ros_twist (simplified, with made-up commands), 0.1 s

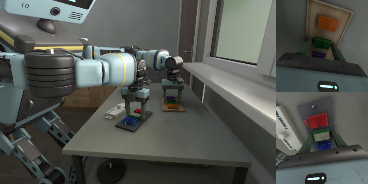R 518 28 29, -2 1 -100, 98 -21 -2, 66. L 662 252 23, 0 -1 -100, -98 -19 0, 66. Base. Camera 697 -515 320, -28 91 -31, 96 29 -2

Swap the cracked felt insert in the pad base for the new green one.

right_twist: {linear: {x: 0.000, y: 0.000, z: 0.000}, angular: {x: 0.00, y: 0.00, z: 0.00}}
right_gripper: {position: 0.066}
left_twist: {linear: {x: 0.000, y: 0.000, z: 0.000}, angular: {x: 0.00, y: 0.00, z: 0.00}}
left_gripper: {position: 0.066}
cmd_vel: {linear: {x: 0.000, y: 0.000}, angular: {z: 0.00}}
